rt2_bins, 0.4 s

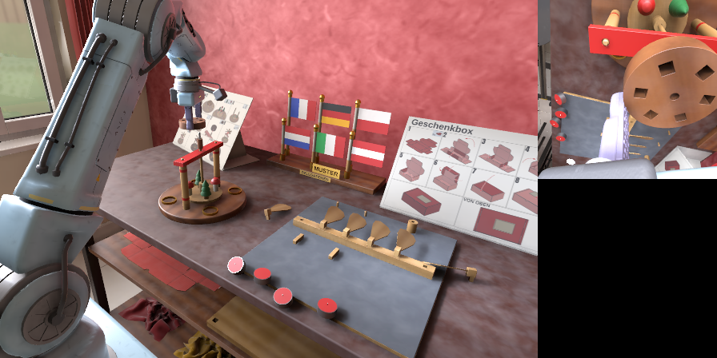R 555 250 266, -1 -1 -100, 85 52 -1, 70. Base. Camera -17 -432 500, 74 54 -41, 60 -80 3

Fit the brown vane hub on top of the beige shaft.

0 132 149 116 128 127 133 21 128 128 128
